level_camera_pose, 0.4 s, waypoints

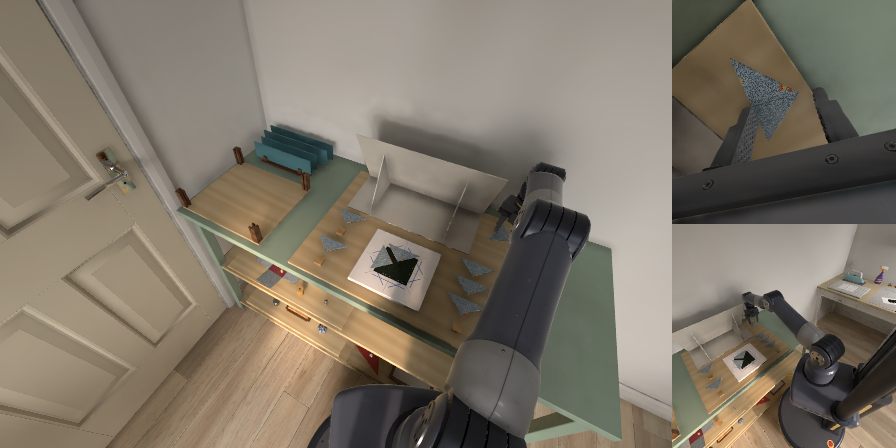R 539 718 588, 0 100 -1, 67 -1 -74, 56. Base. Head 5 49. Camera 752, 0 75 66, 100 0 0
R635680397500600499567499426056 B500500500 E500500

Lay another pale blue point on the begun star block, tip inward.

R635682399
